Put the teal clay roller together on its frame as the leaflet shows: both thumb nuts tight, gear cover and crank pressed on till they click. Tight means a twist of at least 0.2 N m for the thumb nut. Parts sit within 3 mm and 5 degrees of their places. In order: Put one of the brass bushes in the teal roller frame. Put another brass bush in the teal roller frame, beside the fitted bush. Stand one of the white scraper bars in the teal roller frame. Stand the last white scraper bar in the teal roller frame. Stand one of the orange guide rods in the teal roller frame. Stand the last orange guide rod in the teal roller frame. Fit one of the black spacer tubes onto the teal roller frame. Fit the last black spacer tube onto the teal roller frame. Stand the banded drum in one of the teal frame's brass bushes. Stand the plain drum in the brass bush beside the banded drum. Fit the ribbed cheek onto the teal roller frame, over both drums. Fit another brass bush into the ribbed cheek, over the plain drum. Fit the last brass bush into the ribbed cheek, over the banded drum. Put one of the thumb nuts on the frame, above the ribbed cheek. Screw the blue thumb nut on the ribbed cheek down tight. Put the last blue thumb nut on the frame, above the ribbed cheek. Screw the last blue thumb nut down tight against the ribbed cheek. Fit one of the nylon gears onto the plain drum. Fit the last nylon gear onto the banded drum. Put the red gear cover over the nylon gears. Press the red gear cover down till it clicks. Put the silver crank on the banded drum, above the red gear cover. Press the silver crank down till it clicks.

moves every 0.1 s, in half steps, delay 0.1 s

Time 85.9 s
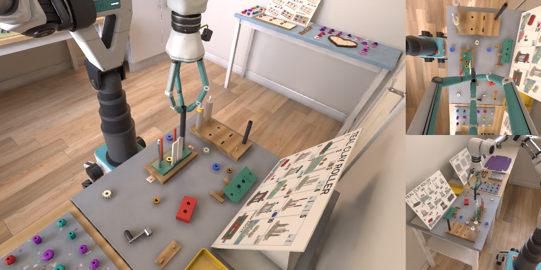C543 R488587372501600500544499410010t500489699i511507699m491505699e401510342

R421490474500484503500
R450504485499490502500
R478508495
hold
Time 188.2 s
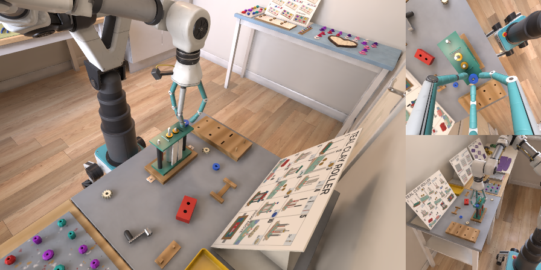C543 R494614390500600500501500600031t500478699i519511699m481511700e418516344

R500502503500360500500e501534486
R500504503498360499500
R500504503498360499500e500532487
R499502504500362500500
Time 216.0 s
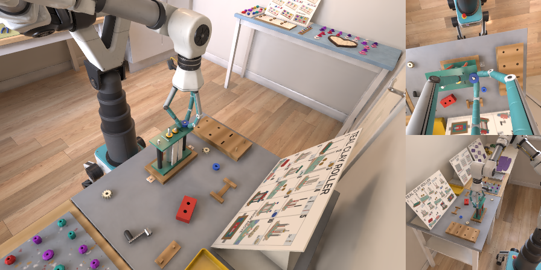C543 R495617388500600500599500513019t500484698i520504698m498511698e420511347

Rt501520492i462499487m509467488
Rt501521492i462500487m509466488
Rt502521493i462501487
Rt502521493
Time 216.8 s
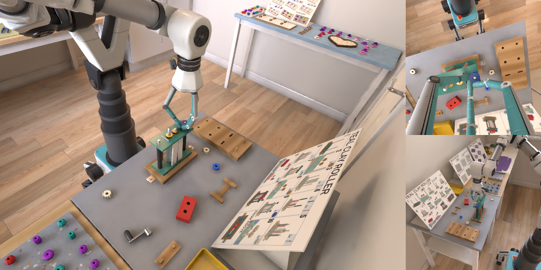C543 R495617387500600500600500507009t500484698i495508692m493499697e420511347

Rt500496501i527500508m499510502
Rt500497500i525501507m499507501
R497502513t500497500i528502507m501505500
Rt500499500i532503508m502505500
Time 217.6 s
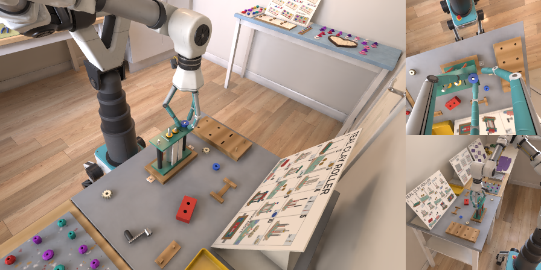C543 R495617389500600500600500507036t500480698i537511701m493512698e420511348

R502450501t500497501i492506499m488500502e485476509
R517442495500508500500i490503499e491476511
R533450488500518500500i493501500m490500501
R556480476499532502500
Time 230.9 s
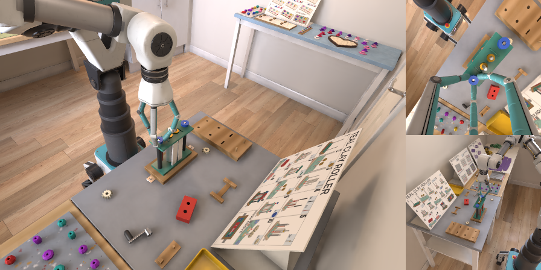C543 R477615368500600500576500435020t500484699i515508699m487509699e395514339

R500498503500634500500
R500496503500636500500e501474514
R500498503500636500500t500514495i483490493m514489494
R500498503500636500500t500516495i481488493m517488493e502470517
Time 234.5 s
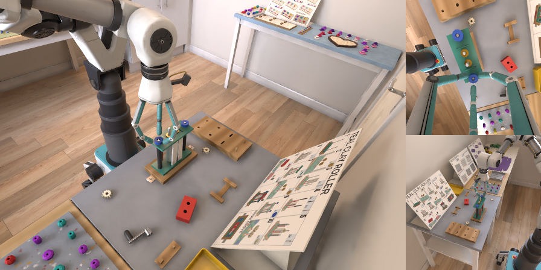C543 R477613368500600500520500402030t500478699i519511700m482511699e394511340

R500502503500382500500
R500502503500384500500
R499506504500400500500
R499510504500422500500e498520490
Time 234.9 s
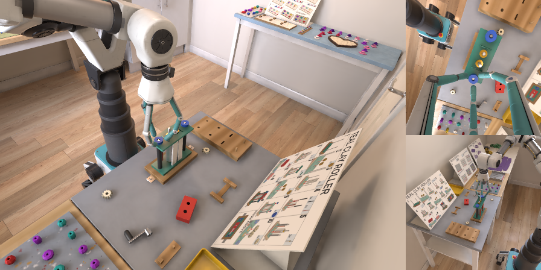C543 R477614368500600500581500441030t500478699i519511700m482511699e394516338

R500508503500452500500
R500504503498476499500
hold
hold
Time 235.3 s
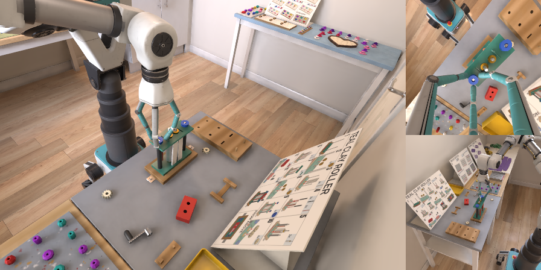C543 R477615368500600500589500454030t500478699i519511700m482511699e394517338

hold
Rt500501500i498500500m501500500
Rt500505500i495498500m504498500
hold
Rt500505500i495497500m504497500
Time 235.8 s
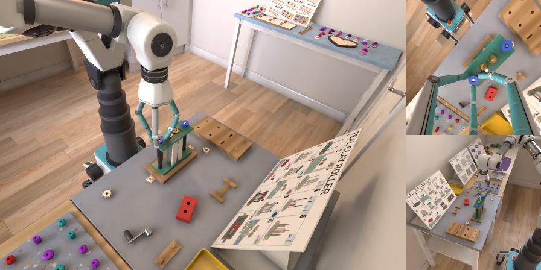C543 R477615368500600500589500454023t500482700i516509700m485509699e394517338

Rt500499500i499499500m504497500
Rt500502499i497498499m502498499
Rt500509497i489494496m510495496
Rt500514495i484491493m514492494
R499496504500502500500t500513496
R500496503500532500500t500511497i485491494
R500496503500576500500
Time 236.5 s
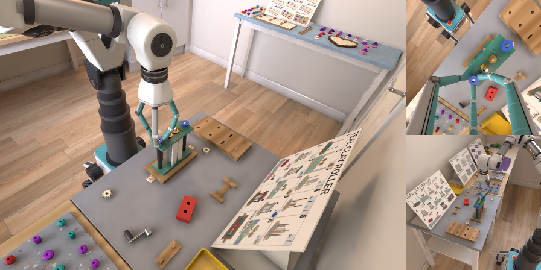C543 R477615368500600500588500453020t500484699i514509699m486508699e394517338

R500496503500612500500e502482510
R500496503500630500500
R500496503500634500500e500474513
R500496503500636500500
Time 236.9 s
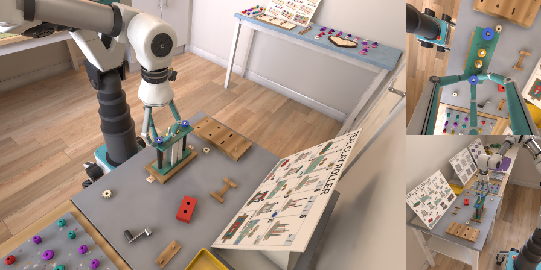C543 R477615368500600500533500406020t500484699i514508699m486508699e395513339

R500496503500636500500t500513496i483490493m516492494e501474514
R500498503500636500500i482490493
R500496503500616500500m516491494
R500496503500590500500t500514496m517491494
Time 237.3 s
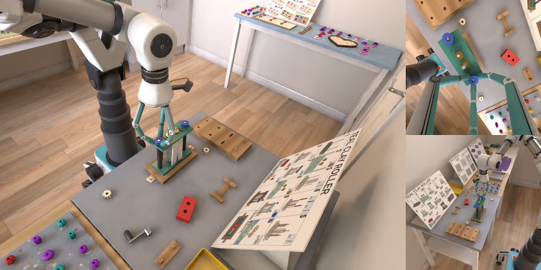C543 R477615368500600500464500407019t500484699i514508699m486508699e396509342

R500496503500568500500t500514495i481489492m517491493e501484508
R500498503499556502500e506474515
R501498506499552502500e526420557
R500496503499542502500e536396583
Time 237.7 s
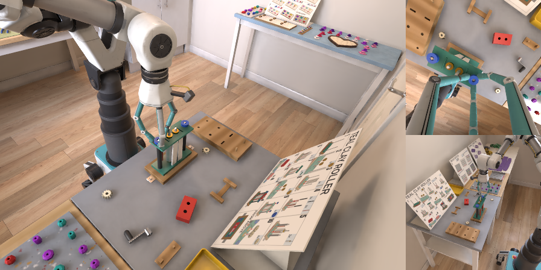C543 R477615368500600501429500429019t500484699i514508699m487508699e398503346

R499496502498526499500e526416570
R500496500498512499500
Rt500513496i479488492m517490493
hold
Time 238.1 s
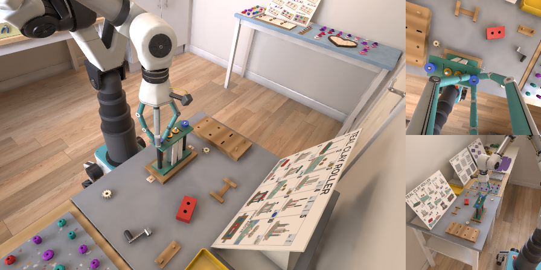C543 R477615368500600500419500441019t500484699i515508699m487508699e401492355

hold
Rt500507498i490494496m509495497
Rt500501500i501500500m500501500
Rt500499500m500501500
Rt500499500i502501500m499501500
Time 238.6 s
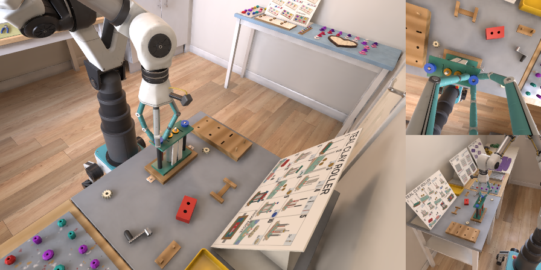C543 R477615368500600500419500441024t500482699i516509699m484509699e401492355

Rt500499500i502501500m499501500
Rt500498500i502501500m499501500
Rt500498499
hold
Ri501501500m499501500
Rt500499501m498501500
R499496504500492500500
R499490504500478500500i501500500
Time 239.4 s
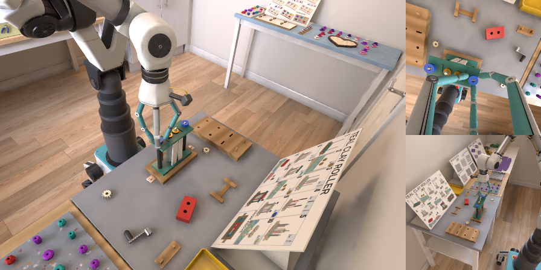C543 R477615368500600500420500440030t500479699i518511700m482511699e401492355

R499488504500452500500
R499488504500422500500e477550455
R500492503500398500500e467586429
R500492500500386500500e466608421
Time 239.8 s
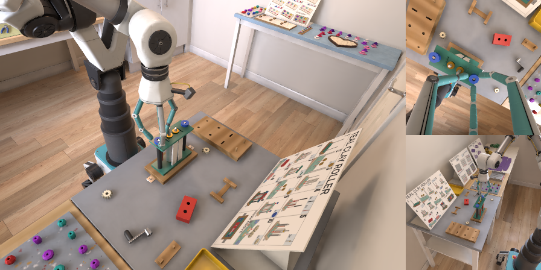C543 R477614369500600500457500410030t500479699i519511700m481511699e398499349

R498494499500384500500t500499500e472590439
R499494502500384500500
R500496503500384500500
R502500504500384500500e493528484
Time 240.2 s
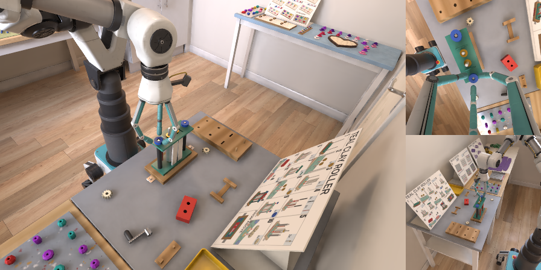C543 R477613368500600500517500401031t500478699i519511700m481511699e395511340

R500502503500384500500
R500504503500382500500
R499504504500394500500e494524488
R500508503500418500500
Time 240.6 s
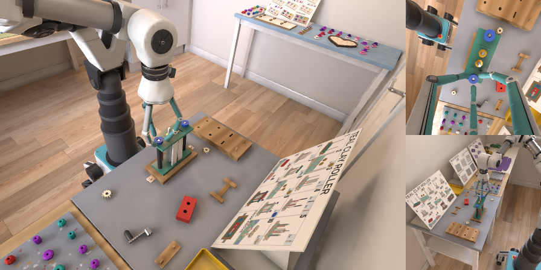C543 R477614368500600500575500434031t500478699i519511700m481511699e394515338

R500508503500446500500
hold
hold
hold
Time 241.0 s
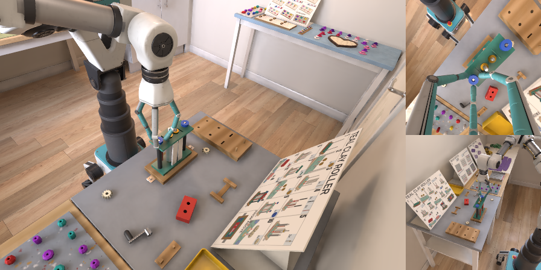C543 R477615368500600500589500454031t500478699i519511700m481511699e394517338

hold
Rt500503500i497498500m502499500
Rt500505500i495497500m504497500
Rt500505500
Rt500505500i499500500m504498500
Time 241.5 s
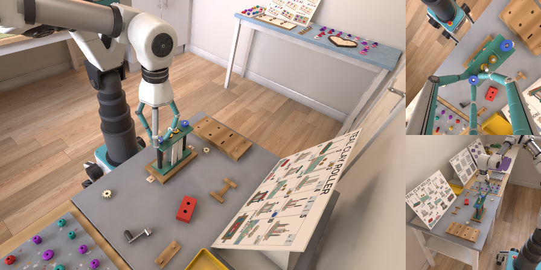C543 R477615368500600500589500454023t500483700i516509700m485509700e394517338

Rt500501500m504498500
Rt500503499i495497498m504498499
Rt500509497i486492495m510494496
Rt500512496i483490494m514491494
R499498504500506500500
R499498504500544500500
R500498503500588500500e498486506
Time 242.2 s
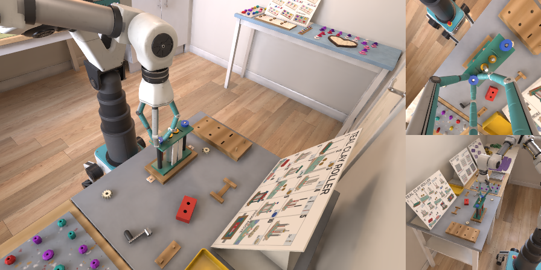C543 R477615368500600500585500447020t500484699i515509699m487508699e394517338

R500498503500620500500
R500496503498632499500
R500498503498634499500e501478511
R500498503500636500500t500512496i484490494m514490494
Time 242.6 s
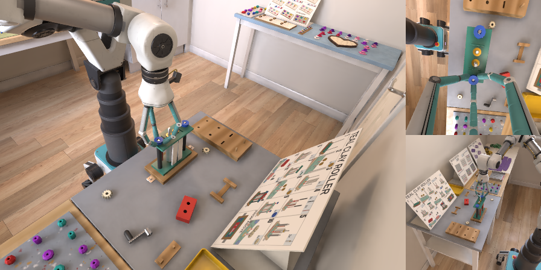C543 R477615368500600500527500404020t500484699i515509699m487508699e395513339

R500498503500636500500t500514495i482489493m516489493e503472515
R500498503500632500500t500511497i485491495m512491495
R500496503500608500500m512490495
R500496503500582500500
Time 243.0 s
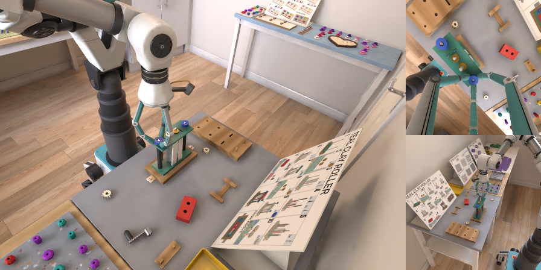C543 R477615368500600500453500412020t500484699i515508700m487508699e396508342

R500498503500564500500t500511496
R501498506500556500500e510464523
R501498508499550502500e534404572
R500496503499538502500e537394584
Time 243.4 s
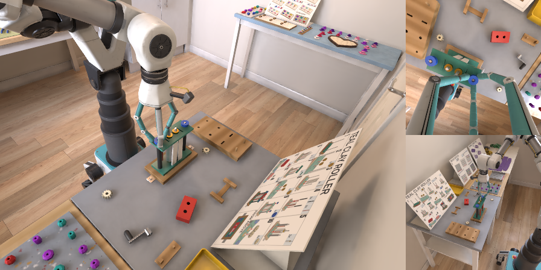C543 R477616368500600501425500434019t500484699i515509700m487508699e398501347

Rt500512496i484490493m513489494
Rt500513496i481489492m515487493
Rt500515495i479487491m517486492
Rm518486491
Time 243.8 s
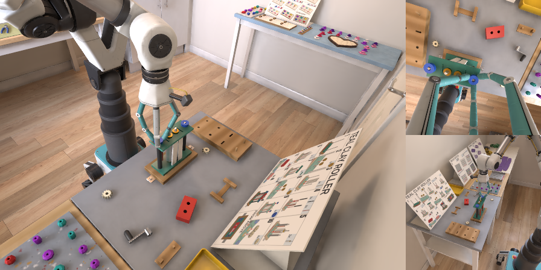C543 R477615368499600500419500441019t500484699i514509699m487508699e401492355

Rt500512497i485490494m513489494
Rt500506498i492494497m507494497
Rt500501500i498499500m501499500
Rt500500499i500501500m500501500
Rt500499500i501501500m499501500
Rt500498500m499501500
Rt500498500i502501500m498501500
Rt500498500
Rt500499500i502501500m498501500
Rm498501500
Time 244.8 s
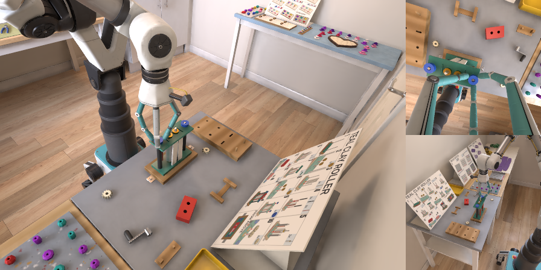C543 R477615368499600500419500441028t500480699i518511700m482511700e401492355

Rt500499501
R500496503500494500500
R500492503500480500500t500499500
R500488503498458499500e487510487
R499488504500428500500e477534465
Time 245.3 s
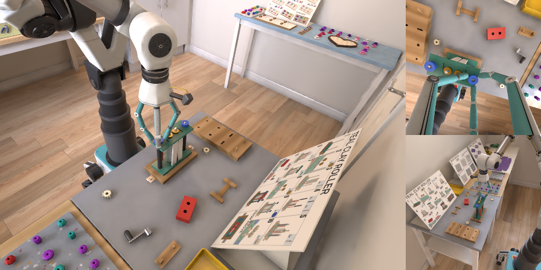C543 R477615368500600500426500433030t500479699i518511700m482511700e400493354

R499490504500402500500e468576435
R500494503500388500500e465606420
R500494500500384500500
R500494500500384500500
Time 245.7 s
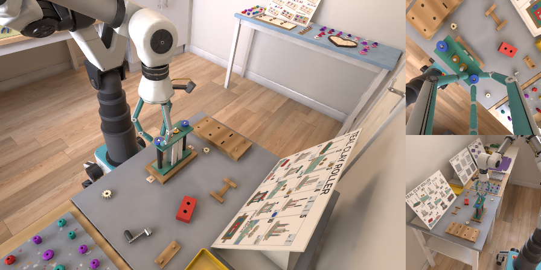C543 R477614368499600500479500402030t500478699i518511700m482511700e396506343

R500496503500384500500
R500500503500384500500
R500502503500384500500
R500504503500382500500e490528484
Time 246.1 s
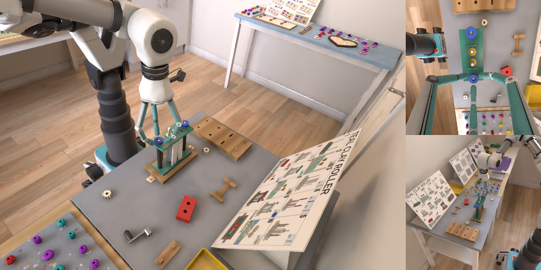C543 R477613368499600500546500411030t500478699i518511700m482511700e395513339

R499504504500392500500
R499508504500412500500
R500508503500440500500
R500506503500468500500
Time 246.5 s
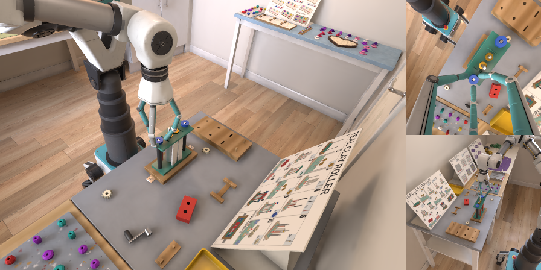C543 R477615368500600500587500451030t500478699i518511700m482511700e394517338

hold
hold
hold
Rt500501500i498498500m502499500
Rt500504500i495497500m504497500
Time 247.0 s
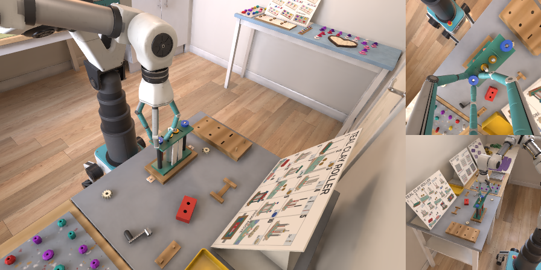C543 R477615368500600500589500454029t500479699i518510700m482511700e394517337

Rt500504500m504497500
Rt500504501i495497500m504497500
Rt500504500i499499499m501500499
Rt500503499i495497498m505497498
Rt500508496i487492494m513493495
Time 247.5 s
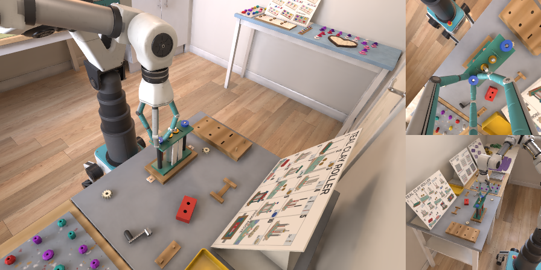C543 R477616368500600500589500454020t500484699i514508699m486508699e394517337

Rt500514494i479488491m520488492
R500496503500502500500t500516494i477487490m522488491
R500496503500536500500t500515495e497492503
R500496503500580500500m521489492
R500496503500614500500i477488491e500478510
R500496503500630500500m520489492
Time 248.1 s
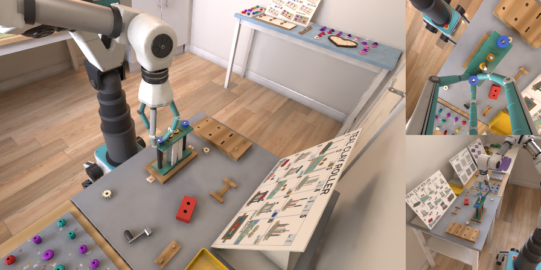C543 R477616368500600500566501425019t500484698i514508699m486508699e395515338

R500496503500634500500
R500496503500636500500e503478513
R500496503499636502500
R500496503499636502500
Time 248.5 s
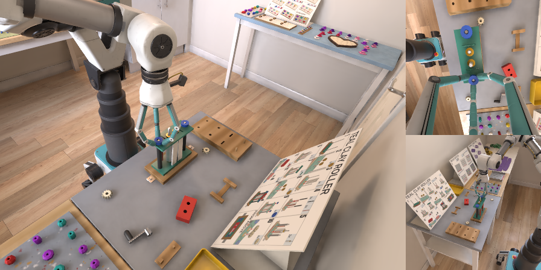C543 R477616368500600501502501400019t500484698i514508699m486508699e396511341

R500496503498614499500e501476514
R500496503498588499500
R499496502500566500500
R500498503500556500500e503476515
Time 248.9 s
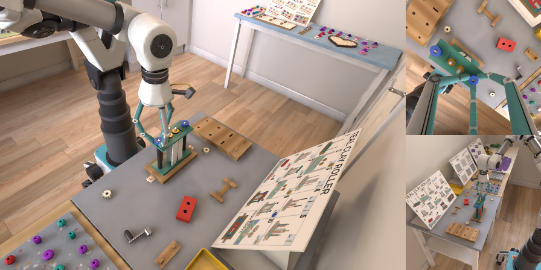C543 R477616368500600500441500419019t500484698i514508699m486508699e396507343

R501498506500552500500e526420560
R500496503500540500500e536396583
R499496502500524500500
R499496502
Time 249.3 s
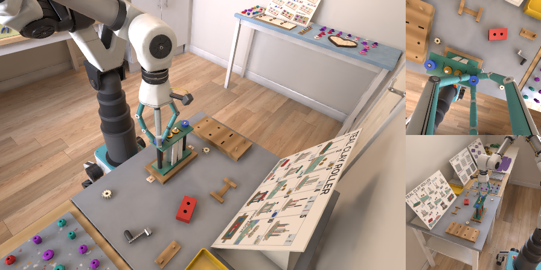C543 R477616368500600501421500439019t500484698i514508699m487508699e401493354

R499496502498504499500
hold
hold
hold
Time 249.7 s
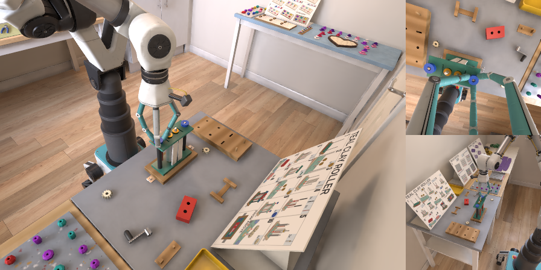C543 R477616368500600500419500441019t500484698i514508699m486508699e401492355

hold
Rt500514495i478489491m520490492
Rt500507498i489495496m510495497
Rt500499500i500500501m500500501
Ri501500500m499500500
Rt500499500i501501500m499501500
Rt500499500i501501499m499501499
Rt500498499i502501499m498501499
Rt500498500i502501500
Ri502501500m498501500
R500496503500490500500i502501500
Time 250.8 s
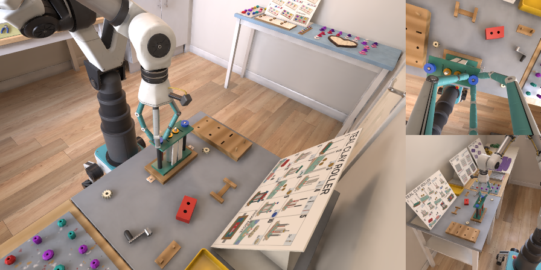C543 R477615368500600500419500441027t500480698i518510699m483510699e401492355

R500490503500474500500t500499501i501501500
R500488503500448500500
R500490503500418500500e475550454
R500492503500398500500m499501500e469586431
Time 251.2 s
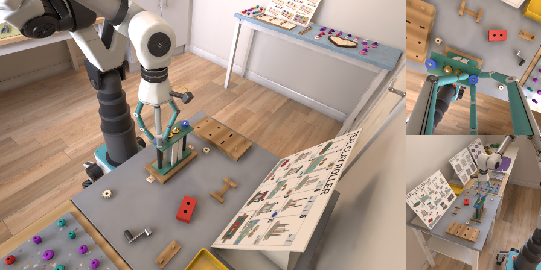C543 R477614368500600500432500427030t500478700i519511699m482510699e399495352

R499492502500388500500e467604424
R498494499500384500500e475588441
R499494502500384500500
R499498504500382500500
